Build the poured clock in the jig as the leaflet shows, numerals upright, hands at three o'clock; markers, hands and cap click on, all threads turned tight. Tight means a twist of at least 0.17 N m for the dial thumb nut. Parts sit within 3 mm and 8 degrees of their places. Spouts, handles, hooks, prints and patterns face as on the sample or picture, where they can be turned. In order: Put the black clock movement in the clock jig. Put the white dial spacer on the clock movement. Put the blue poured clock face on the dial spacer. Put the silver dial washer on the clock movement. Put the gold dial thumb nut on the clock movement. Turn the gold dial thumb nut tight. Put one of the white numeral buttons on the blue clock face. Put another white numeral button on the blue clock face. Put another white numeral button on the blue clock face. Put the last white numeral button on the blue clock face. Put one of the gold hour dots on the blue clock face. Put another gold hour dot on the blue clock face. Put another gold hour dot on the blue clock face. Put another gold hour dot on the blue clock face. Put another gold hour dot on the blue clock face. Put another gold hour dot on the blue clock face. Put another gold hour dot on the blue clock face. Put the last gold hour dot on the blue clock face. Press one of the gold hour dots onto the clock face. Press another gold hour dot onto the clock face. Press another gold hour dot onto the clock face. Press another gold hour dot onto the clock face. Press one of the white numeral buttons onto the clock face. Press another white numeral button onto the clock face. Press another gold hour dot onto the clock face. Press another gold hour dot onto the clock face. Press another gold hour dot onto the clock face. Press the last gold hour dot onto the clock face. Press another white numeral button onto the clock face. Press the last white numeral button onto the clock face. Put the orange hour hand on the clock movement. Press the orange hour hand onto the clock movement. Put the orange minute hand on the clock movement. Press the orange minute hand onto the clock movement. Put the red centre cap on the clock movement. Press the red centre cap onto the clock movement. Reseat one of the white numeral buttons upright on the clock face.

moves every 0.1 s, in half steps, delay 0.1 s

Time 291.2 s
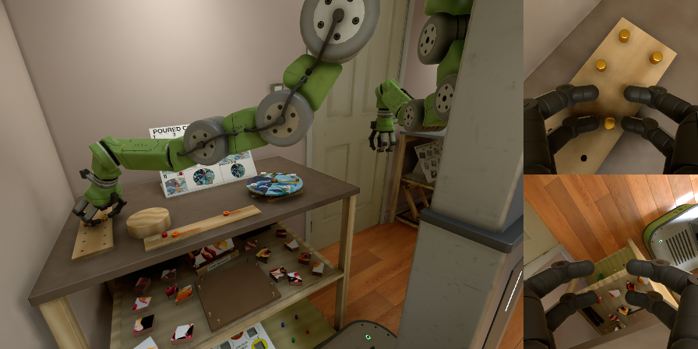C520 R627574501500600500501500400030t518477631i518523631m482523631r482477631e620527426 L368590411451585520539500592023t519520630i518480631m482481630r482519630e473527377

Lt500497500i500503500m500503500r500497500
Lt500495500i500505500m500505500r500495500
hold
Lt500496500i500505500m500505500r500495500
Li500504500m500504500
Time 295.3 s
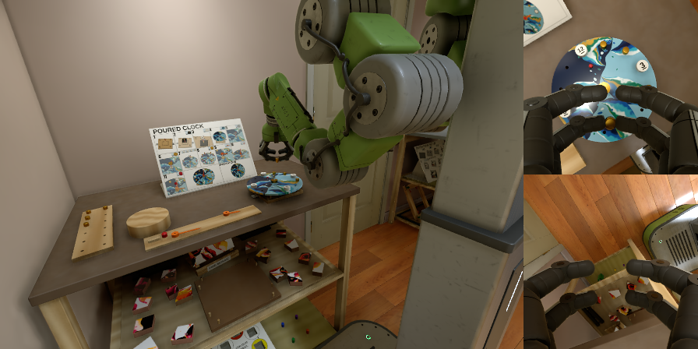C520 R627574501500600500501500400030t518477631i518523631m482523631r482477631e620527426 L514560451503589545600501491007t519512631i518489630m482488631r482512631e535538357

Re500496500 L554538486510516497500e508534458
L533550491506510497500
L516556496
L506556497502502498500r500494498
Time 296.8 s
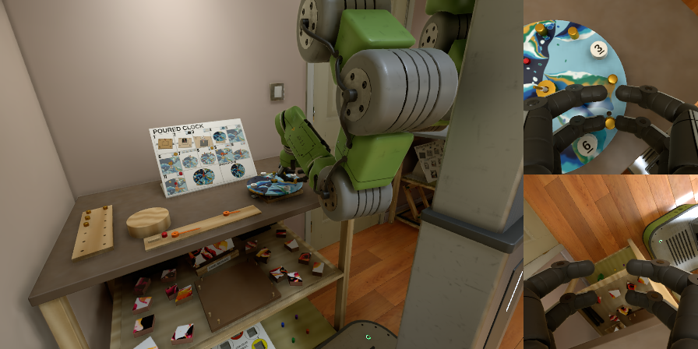C520 R627574501500600500501500400030t518477631i518523631m482523631r482477631e620527426 L527579448512585552598500478007t519512631i518489630m482488631r482512631e538546343

hold
hold
L501506506
L504512514
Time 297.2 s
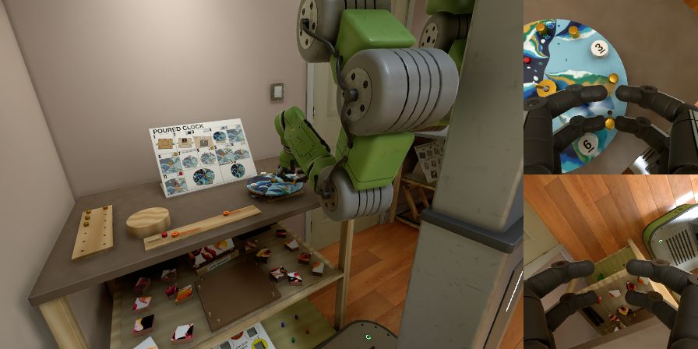C520 R627574501500600500501500400030t518477631i518523631m482523631r482477631e620527426 L527579448512585552598500478007t519512631i518489630m482488631r482512631e538546343

L503516510m500507497
L501516504
L500512500
L502506500
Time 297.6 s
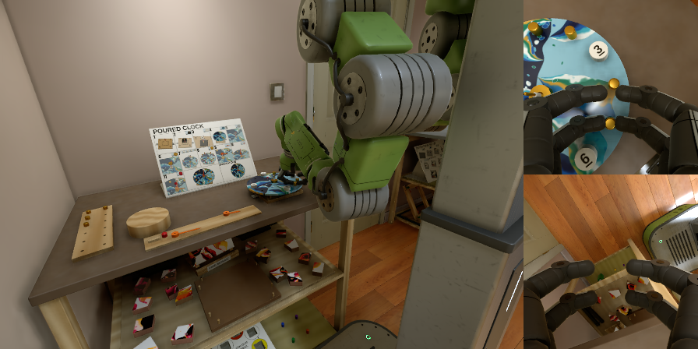C520 R627574501500600500501500400030t518477631i518523631m482523631r482477631e620527426 L527583450512585552598500478007t519512631i518489630m482488631r482512631e537547345

L502504500
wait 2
Lt500503500i500497500m500504497r500497497
Lt500508500i500492500m500498497r500503498
Lm500496497r500504498
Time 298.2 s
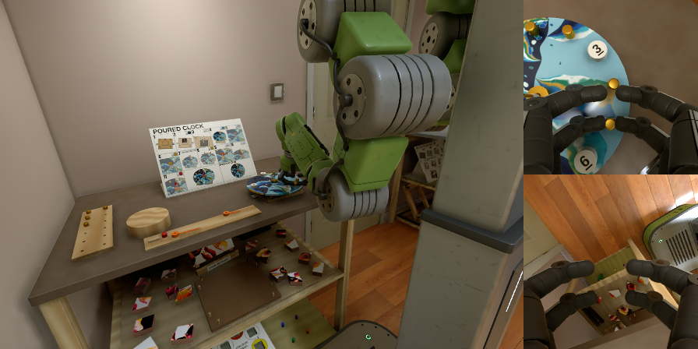C520 R627574501500600500501500400030t518477631i518523631m482523631r482477631e620527426 L528583450512585552598500478008t519512631i518488630m482488631r482512630e537547345

Lm500495498r500505499
Lm500495500r500505501
Lm500496502r500504502
L500496498m500497503
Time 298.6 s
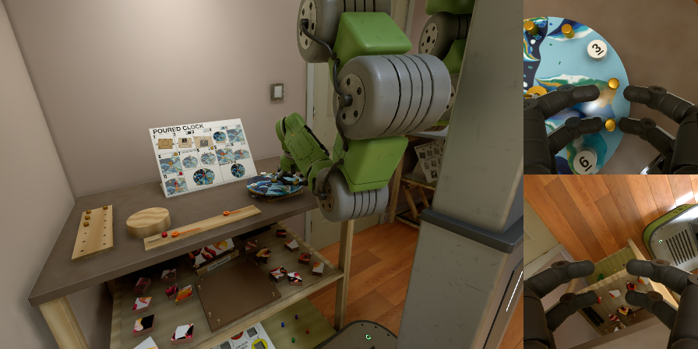C520 R627574501500600500501500400030t518477631i518523631m482523631r482477631e620527426 L528584450512585552598500478023t519520631i518481631m482483628r482517628e537547345

L500486498
L498474498
L490462500496502503500
L476458502492502503500
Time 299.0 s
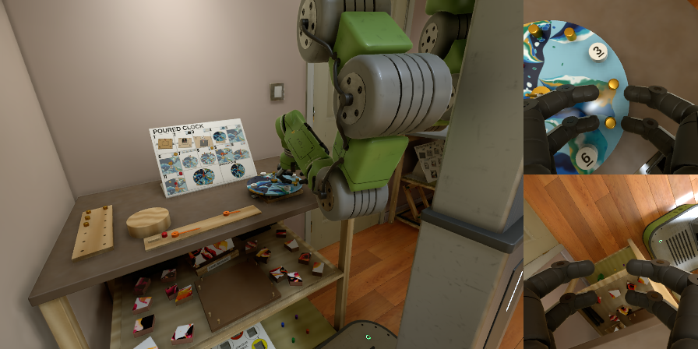C520 R627574501500600500501500400030t518477631i518523631m482523631r482477631e620527426 L527581450512585552598500478023t519520631i518481631m482480631r482519630e537547345

L447468508482504505500
L417480510475506506500
L401484511473506506500
L398486507475506506500
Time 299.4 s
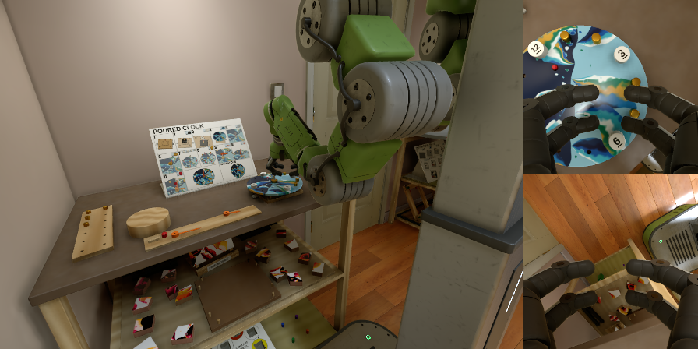C520 R627574501500600500501500400030t518477631i518523631m482523631r482477631e620527426 L516574451510591541597500475023t519520631i518481631m482480631r482519630e534544358

L397484503483506507500
L398482497489504506500e460482555
L402480490496504503500e458488543
L403478486e458490531
